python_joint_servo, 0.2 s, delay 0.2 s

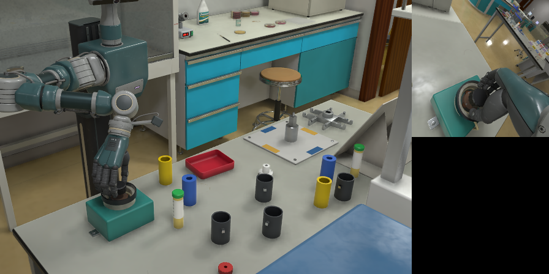R joints 119 68 -119 114 -116 96 -71, 496 -364 970, 0 1 -100, 40 -91 0, 52, tips 15 13 125, 21 80 125, 4 80 126, -12 81 122, -28 83 109. Torso joints 637. Base. Camera 1349 -1008 1656, -58 68 -45, 76 65 1
arm.servo_j([2.072, 1.188, -2.076, 1.991, -2.031, 1.678, -1.237])
arm.gripper.move(0.052)
arm.move_thumb(0.015, 0.013, 0.125)
arm.move_index(0.021, 0.080, 0.125)
arm.move_middle(0.004, 0.080, 0.126)
arm.move_ring(-0.012, 0.081, 0.122)
arm.move_little(-0.028, 0.083, 0.109)
torso.move(0.637)
base.move(0.000, 0.000, 0.000)

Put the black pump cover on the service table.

arm.servo_j([1.989, 0.946, -2.070, 1.640, -1.645, 1.976, -0.513])
arm.move_little(-0.027, 0.082, 0.109)
torso.move(0.638)
